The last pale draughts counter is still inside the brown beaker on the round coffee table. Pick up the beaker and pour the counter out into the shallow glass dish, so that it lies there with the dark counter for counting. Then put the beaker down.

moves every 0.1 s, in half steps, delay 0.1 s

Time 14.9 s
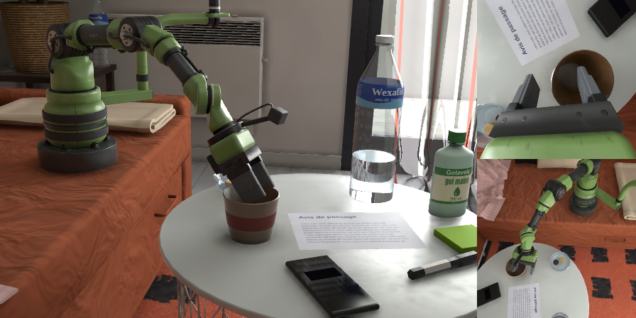C518 R512591478550583474475485404068

R461384520
R457380522
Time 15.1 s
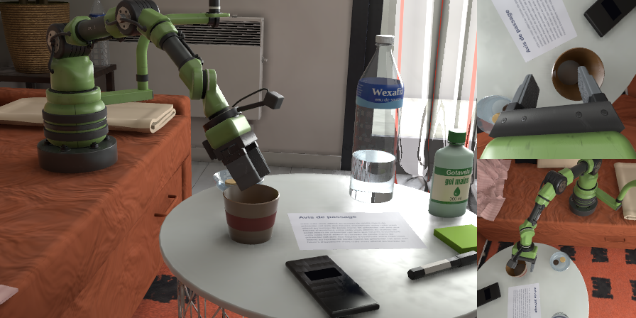C518 R510583479550583474475485404068

R459396522
R465418520
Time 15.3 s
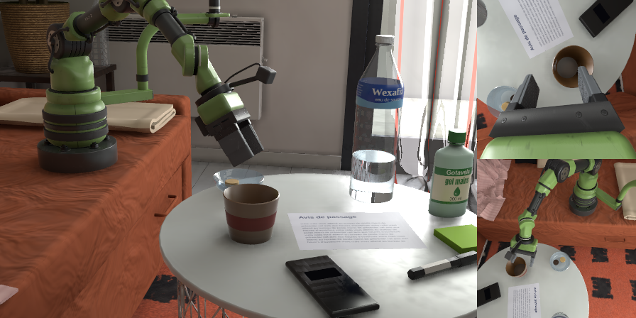C518 R507573481550583474475485404068

R479452513
hold
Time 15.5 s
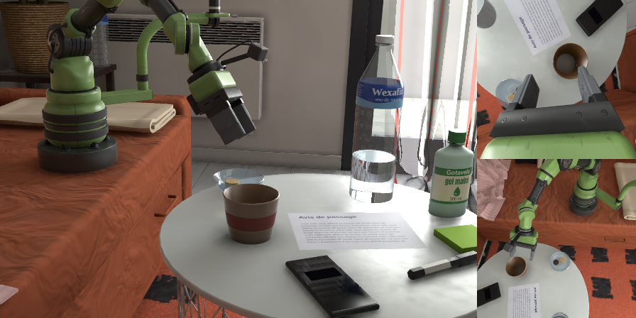C518 R503565483550583474475485404068

R496494500
hold
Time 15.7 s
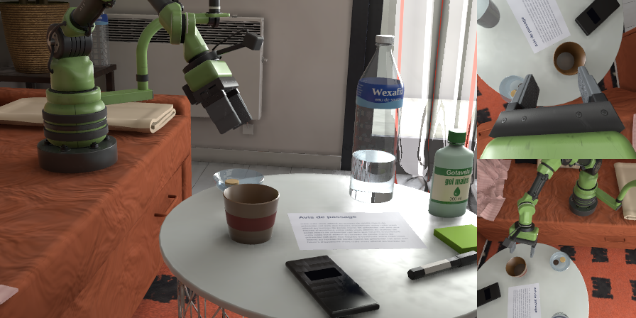C518 R502563484550583474475485404068

hold
hold
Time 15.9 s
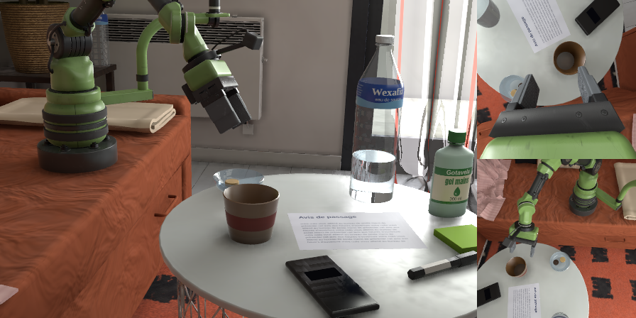C518 R502563484550583474475485404068

hold
hold
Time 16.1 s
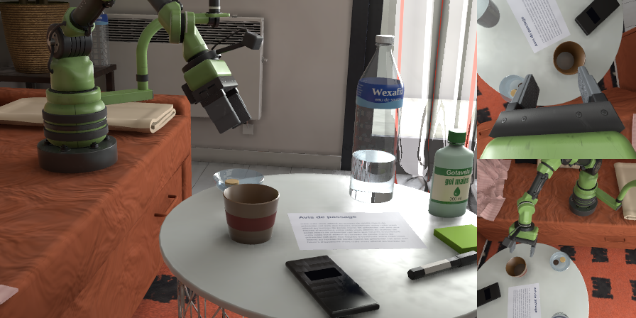C518 R502562483550583474475485404068

hold
hold
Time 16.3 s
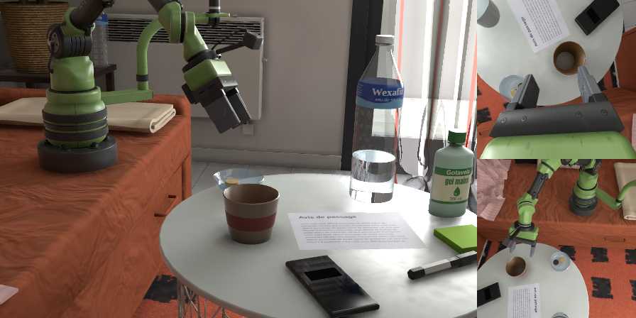C518 R502562483550583474475485404068

hold
hold
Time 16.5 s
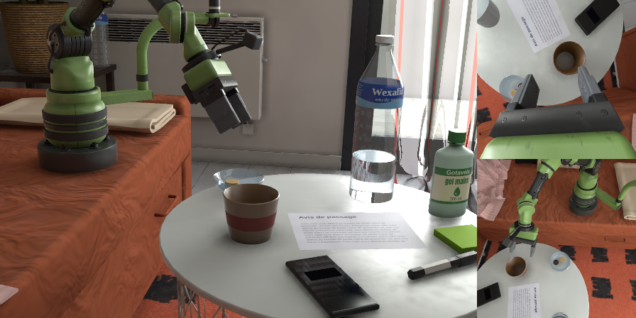C518 R502562483550583474475485404068

done
